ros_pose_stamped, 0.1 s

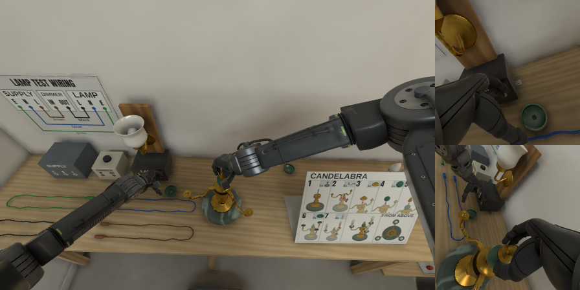R 464 3 1044, -4 -1 -100, 77 64 -4, 36, tips 13 16 104, 20 64 105, 6 64 105, -9 34 54, -18 34 48. L 514 267 882, 8 -30 -95, -96 -27 1, 70, tips 12 2 105, 20 -80 105, 5 -80 106, -8 -34 55, -18 -32 50. Base. Head 3 49. Camera 132 4 1585, 66 3 -75, 5 -100 0
right_pose: {position: {x: 0.4640, y: 0.0034, z: 1.0445}, orientation: {x: -0.426, y: -0.904, z: 0.015, w: 0.015}}
right_gripper: {position: 0.0357}
right_thumb: {thumb_x: 0.0131, thumb_y: 0.0156, thumb_z: 0.1040}
right_index: {index_x: 0.0201, index_y: 0.0639, index_z: 0.1054}
right_middle: {middle_x: 0.0056, middle_y: 0.0640, middle_z: 0.1055}
right_ring: {ring_x: -0.0086, ring_y: 0.0341, ring_z: 0.0538}
right_little: {little_x: -0.0184, little_y: 0.0337, little_z: 0.0482}
left_pose: {position: {x: 0.5140, y: 0.2668, z: 0.8816}, orientation: {x: 0.788, y: -0.595, z: 0.123, w: 0.097}}
left_gripper: {position: 0.0695}
left_thumb: {thumb_x: 0.0123, thumb_y: 0.0019, thumb_z: 0.1047}
left_index: {index_x: 0.0202, index_y: -0.0801, index_z: 0.1054}
left_middle: {middle_x: 0.0051, middle_y: -0.0803, middle_z: 0.1057}
left_ring: {ring_x: -0.0084, ring_y: -0.0339, ring_z: 0.0552}
left_little: {little_x: -0.0182, little_y: -0.0324, little_z: 0.0501}
base: {forward: 0.0000, left: 0.0000, turn_left: 0.000}
head: {pan: 0.051, tilt: 0.850}

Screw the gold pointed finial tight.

right_pose: {position: {x: 0.4652, y: 0.0028, z: 1.0446}, orientation: {x: -0.192, y: -0.981, z: 0.008, w: 0.015}}
right_gripper: {position: 0.0360}
right_thumb: {thumb_x: 0.0128, thumb_y: 0.0157, thumb_z: 0.1040}
right_index: {index_x: 0.0197, index_y: 0.0638, index_z: 0.1054}
right_middle: {middle_x: 0.0056, middle_y: 0.0636, middle_z: 0.1053}
right_ring: {ring_x: -0.0087, ring_y: 0.0342, ring_z: 0.0547}
right_little: {little_x: -0.0182, little_y: 0.0338, little_z: 0.0483}
left_pose: {position: {x: 0.5138, y: 0.2669, z: 0.8811}, orientation: {x: 0.788, y: -0.595, z: 0.123, w: 0.097}}
left_gripper: {position: 0.0693}
left_thumb: {thumb_x: 0.0124, thumb_y: 0.0019, thumb_z: 0.1047}
left_index: {index_x: 0.0202, index_y: -0.0802, index_z: 0.1054}
left_middle: {middle_x: 0.0051, middle_y: -0.0804, middle_z: 0.1057}
left_ring: {ring_x: -0.0084, ring_y: -0.0339, ring_z: 0.0545}
left_little: {little_x: -0.0179, little_y: -0.0325, little_z: 0.0494}
base: {forward: -0.0001, left: 0.0000, turn_left: 0.000}
head: {pan: 0.049, tilt: 0.849}
